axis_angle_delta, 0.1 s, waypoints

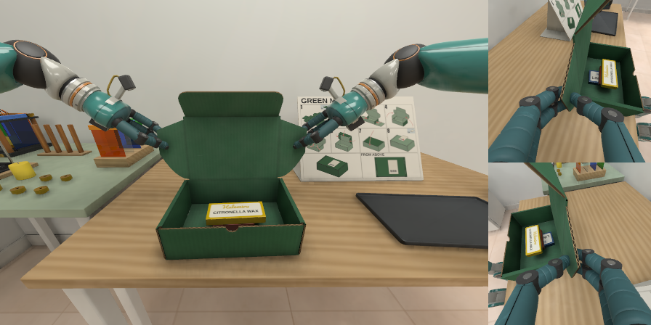R 582 -134 948, 12 73 -67, 98 -19 -2, 0, tips 0 -6 144, 12 7 146, -12 8 146. L 575 193 950, 21 -73 -66, -97 -24 -4, 0, tips 0 8 145, 12 -6 147, -12 -7 146. Base. Head 0 24. Camera 201 0 1064, 92 0 -40, 0 -100 0

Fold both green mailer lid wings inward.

right position: -0.9 0.0 0.1; rotation: 0.00 0.34 -0.94 7.4; gripper: 0.1; thumb: 0.0 2.3 -1.5; index: 0.0 -1.8 -1.0; middle: 0.0 -1.9 -1.0
left position: -0.9 -0.1 0.2; rotation: -0.07 0.34 0.94 7.4; gripper: 0.1; thumb: 0.0 -2.5 -1.5; index: 0.0 2.1 -1.1; middle: 0.0 1.9 -1.0
base: 0.0 0.1 0.0
head: -0.6 0.0
